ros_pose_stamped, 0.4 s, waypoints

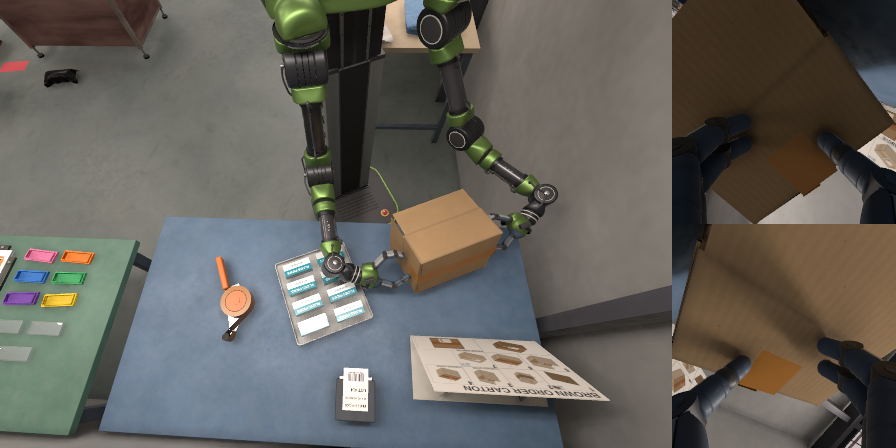R 627 -126 921, 18 96 23, -80 1 59, 60, tips 0 -39 146, 12 38 147, -12 38 147. L 642 187 927, -12 -99 -9, 88 -6 -47, 60, tips 0 40 146, 12 -38 146, -12 -37 147. Base. Camera 826 -425 1910, -40 14 -91, 39 92 -3
right_pose: {position: {x: 0.6268, y: -0.1260, z: 0.9205}, orientation: {x: -0.220, y: 0.580, z: 0.668, w: 0.411}}
right_gripper: {position: 0.0603}
right_thumb: {thumb_x: 0.0000, thumb_y: -0.0392, thumb_z: 0.1458}
right_index: {index_x: 0.0115, index_y: 0.0381, index_z: 0.1466}
right_middle: {middle_x: -0.0115, middle_y: 0.0384, middle_z: 0.1469}
left_pose: {position: {x: 0.6418, y: 0.1873, z: 0.9274}, orientation: {x: 0.418, y: 0.610, z: -0.598, w: 0.310}}
left_gripper: {position: 0.0605}
left_thumb: {thumb_x: 0.0000, thumb_y: 0.0399, thumb_z: 0.1457}
left_index: {index_x: 0.0115, index_y: -0.0380, index_z: 0.1464}
left_middle: {middle_x: -0.0115, middle_y: -0.0372, middle_z: 0.1466}
base: {forward: 0.0000, left: 0.0000, turn_left: 0.000}

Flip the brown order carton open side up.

right_pose: {position: {x: 0.6393, y: -0.1104, z: 0.8938}, orientation: {x: -0.058, y: 0.621, z: 0.720, w: 0.304}}
right_gripper: {position: 0.0596}
right_thumb: {thumb_x: 0.0000, thumb_y: -0.0369, thumb_z: 0.1462}
right_index: {index_x: 0.0115, index_y: 0.0394, index_z: 0.1479}
right_middle: {middle_x: -0.0115, middle_y: 0.0380, middle_z: 0.1467}
left_pose: {position: {x: 0.6367, y: 0.1927, z: 0.8973}, orientation: {x: 0.210, y: 0.657, z: -0.675, w: 0.262}}
left_gripper: {position: 0.0588}
left_thumb: {thumb_x: 0.0000, thumb_y: 0.0389, thumb_z: 0.1447}
left_index: {index_x: 0.0115, index_y: -0.0377, index_z: 0.1464}
left_middle: {middle_x: -0.0115, middle_y: -0.0362, middle_z: 0.1475}
base: {forward: 0.0005, left: 0.0005, turn_left: 0.000}
